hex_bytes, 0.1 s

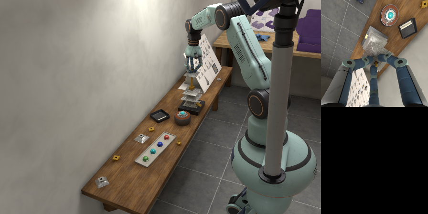R 147 697 1457, -2 100 -1, -91 -1 42, 18, tips 0 -12 145, 17 8 147, -18 8 147. Base. Camera 961, -3 54 84, 100 5 0

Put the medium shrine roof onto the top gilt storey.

7F88008C2800800800FAA800800800800800800800800800800800800
